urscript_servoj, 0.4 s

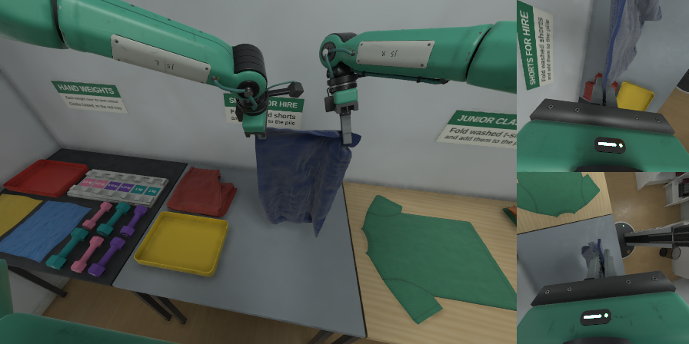R joints 115 15 -120 68 -54 107 -43, 632 -148 1326, -38 -26 -89, -92 11 37, 7. L joints 131 24 -125 106 -83 54 -11, 625 75 1324, 44 -9 -89, -90 -5 -44, 3. Torso joints 847. Base. Head 9 43. Camera 139 13 1643, 72 11 -69, 15 -99 0
servoj([2.0149, 0.2539, -2.0913, 1.1795, -0.9409, 1.8745, -0.7485]) # right
rq_move(239) # right
servoj([2.2784, 0.4235, -2.1755, 1.8558, -1.4512, 0.9445, -0.1963]) # left
rq_move(248) # left
set_torso([0.847])
set_base([0.000, 0.000, 0.0000])
set_head([0.1492, 0.7527])

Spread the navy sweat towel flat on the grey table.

servoj([2.0455, 0.2857, -2.0927, 1.2562, -0.9896, 1.8167, -0.7329]) # right
rq_move(237) # right
servoj([2.2777, 0.4238, -2.1749, 1.8544, -1.4483, 0.9463, -0.2007]) # left
rq_move(255) # left
set_base([0.000, 0.000, -0.0001])
